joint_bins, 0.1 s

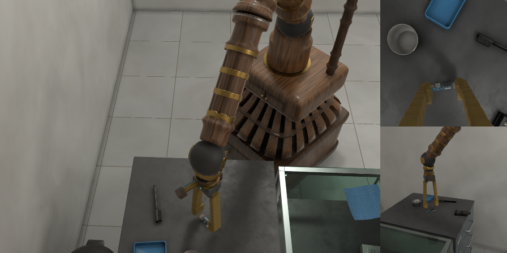R joints -23 38 94 -1 47 -155, 855 357 50, 0 -1 -100, -2 -100 1, 54. Camera 1306 829 1281, -41 -49 -77, -75 67 -2

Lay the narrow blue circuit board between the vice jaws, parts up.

128 128 128 128 128 129 99
